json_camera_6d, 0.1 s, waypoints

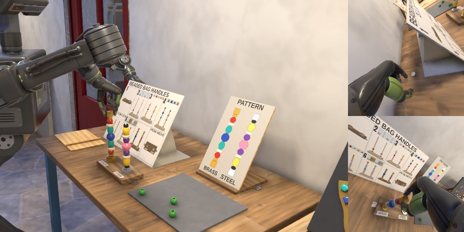R -234 -15 1238, -2 96 27, 92 -9 39, 8, tips 14 30 124, 15 61 125, 7 45 63, -10 42 56, -22 42 51. L -191 -72 1736, -5 98 20, -84 -15 51, 20, tips 15 -23 124, 15 -72 125, 6 -43 74, -10 -40 67, -22 -39 60. Base. Camera 547, 2 -96 -27
{"right": {"position": [-0.234, -0.015, 1.238], "rotation": [-0.398, -0.255, 0.881, 0.917, -0.085, 0.389], "gripper": 0.008, "thumb": [0.014, 0.030, 0.124], "index": [0.015, 0.061, 0.125], "middle": [0.007, 0.045, 0.063], "ring": [-0.010, 0.042, 0.056], "little": [-0.022, 0.042, 0.051]}, "left": {"position": [-0.191, -0.072, 1.736], "rotation": [-0.532, 0.145, -0.834, -0.845, -0.154, 0.512], "gripper": 0.020, "thumb": [0.015, -0.023, 0.124], "index": [0.015, -0.072, 0.125], "middle": [0.006, -0.043, 0.074], "ring": [-0.010, -0.040, 0.067], "little": [-0.022, -0.039, 0.060]}, "base": [0.000, 0.000, 0.000]}

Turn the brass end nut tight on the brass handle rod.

{"right": {"position": [-0.233, -0.015, 1.237], "rotation": [0.219, -0.256, 0.942, 0.975, 0.083, -0.204], "gripper": 0.000, "thumb": [0.018, 0.056, 0.115], "index": [0.020, 0.036, 0.115], "middle": [0.006, 0.044, 0.063], "ring": [-0.010, 0.042, 0.056], "little": [-0.022, 0.042, 0.051]}, "left": {"position": [-0.191, -0.073, 1.736], "rotation": [-0.530, 0.148, -0.835, -0.846, -0.154, 0.510], "gripper": 0.019, "thumb": [0.015, -0.024, 0.124], "index": [0.015, -0.071, 0.125], "middle": [0.006, -0.043, 0.074], "ring": [-0.010, -0.040, 0.066], "little": [-0.021, -0.040, 0.060]}, "base": [0.000, 0.000, 0.000]}
